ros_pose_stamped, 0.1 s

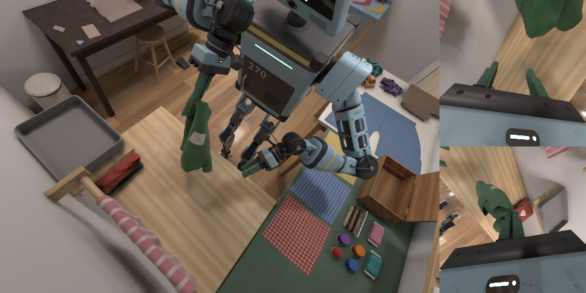R 496 -37 1284, 49 1 -87, 86 -18 48, 3. L 450 187 1000, 78 -35 -52, -62 -30 -72, 60. Base. Camera 792 220 1709, -43 -21 -87, -65 75 14
right_pose: {position: {x: 0.4957, y: -0.0365, z: 1.2838}, orientation: {x: 0.744, y: 0.619, z: 0.198, w: 0.157}}
right_gripper: {position: 0.0030}
left_pose: {position: {x: 0.4498, y: 0.1869, z: 1.0004}, orientation: {x: -0.657, y: 0.574, z: -0.468, w: 0.142}}
left_gripper: {position: 0.0602}
base: {forward: 0.0000, left: 0.0000, turn_left: 0.000}

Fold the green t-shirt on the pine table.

right_pose: {position: {x: 0.5057, y: -0.0361, z: 1.2843}, orientation: {x: 0.764, y: 0.592, z: 0.206, w: 0.152}}
right_gripper: {position: 0.0050}
left_pose: {position: {x: 0.4540, y: 0.1761, z: 1.0026}, orientation: {x: -0.673, y: 0.529, z: -0.500, w: 0.134}}
base: {forward: 0.0000, left: -0.0001, turn_left: 0.000}
